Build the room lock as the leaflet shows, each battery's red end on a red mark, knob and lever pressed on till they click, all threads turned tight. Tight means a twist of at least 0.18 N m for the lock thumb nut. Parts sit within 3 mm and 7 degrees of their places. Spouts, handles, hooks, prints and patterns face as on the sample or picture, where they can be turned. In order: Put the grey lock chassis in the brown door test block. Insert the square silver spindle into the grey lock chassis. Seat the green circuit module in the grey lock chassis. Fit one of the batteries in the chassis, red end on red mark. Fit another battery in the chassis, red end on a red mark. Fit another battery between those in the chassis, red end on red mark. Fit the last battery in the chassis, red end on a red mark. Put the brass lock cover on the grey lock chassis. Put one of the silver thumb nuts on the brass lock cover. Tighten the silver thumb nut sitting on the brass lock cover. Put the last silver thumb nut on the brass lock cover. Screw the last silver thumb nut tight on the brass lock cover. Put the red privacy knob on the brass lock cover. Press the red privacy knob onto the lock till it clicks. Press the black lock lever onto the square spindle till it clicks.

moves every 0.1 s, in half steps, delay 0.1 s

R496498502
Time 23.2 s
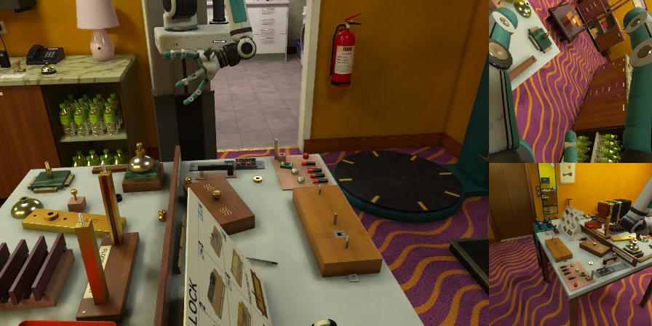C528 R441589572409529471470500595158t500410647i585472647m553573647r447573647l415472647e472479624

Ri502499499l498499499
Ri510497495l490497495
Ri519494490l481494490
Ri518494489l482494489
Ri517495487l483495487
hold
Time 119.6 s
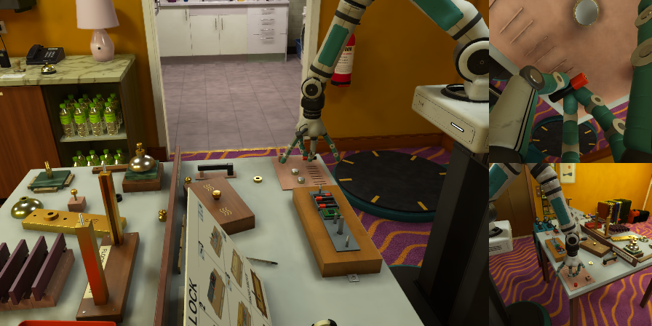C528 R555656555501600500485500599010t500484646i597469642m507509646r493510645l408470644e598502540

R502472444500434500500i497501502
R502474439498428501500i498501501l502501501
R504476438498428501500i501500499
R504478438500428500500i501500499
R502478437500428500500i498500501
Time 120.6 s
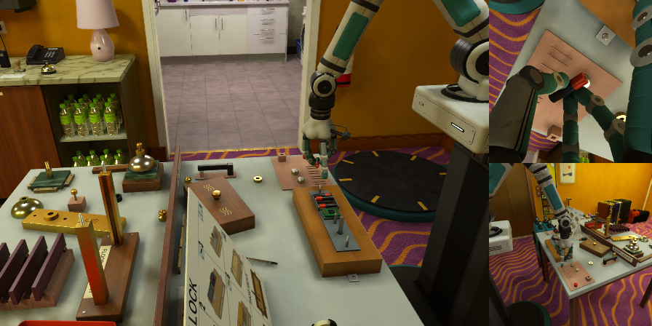C528 R556645524500600500401500515010t500484646i594469643m507509646r493510645l411471645e604493522

R502486439498428501500
R502486439498428501500
R502486439500428500500
R503488441500428500500
R503490441500428500500
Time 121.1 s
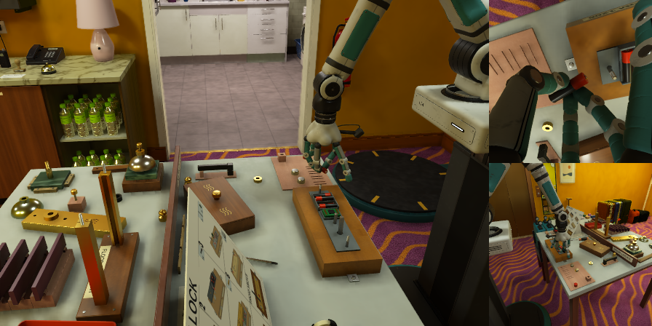C528 R556641507500600501413500450010t500484646i594469644m507509646r493510645l411471645e607491513

R502492439497428499500
R502492439497428499500
R501496442500428500500i499501500m497495497
R503500441500428500500
R503508441498430501500
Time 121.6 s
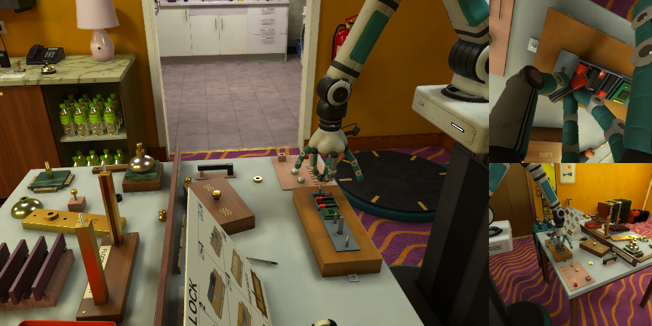C528 R556640490500600501464501407010t500484646i593470644m507509646r493510645l411471645e608491505

R502516444498434501500t500508496i497501501
R503524459500450500500
R502528477500470500500
R501518493498486501500
hold
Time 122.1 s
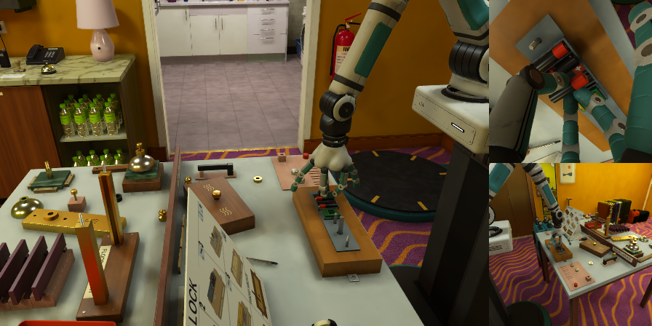C528 R556646479500600500510500401010t500484646i590471645m507509646r493510645l411471645e605495497

hold
hold
hold
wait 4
R503504501500496500500
R502512499500492500500
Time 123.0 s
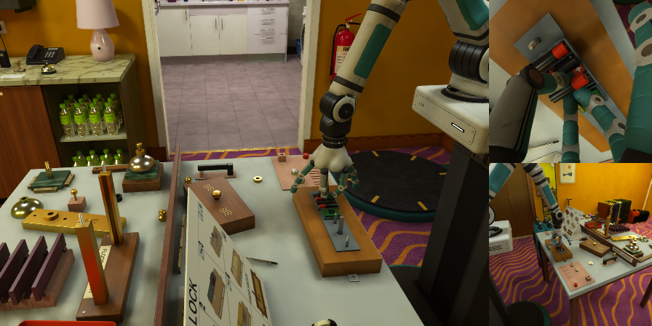C528 R556646479500600500511500401010t500484646i590471645m507509646r493510645l411471645e604496497

R502516499500492500500
R501514502t500506497m497497498r503496497
R501506502t500501499m499499499r501498499
Rt500499501m500499500r500499500
Rt500498501m500499499r500499499
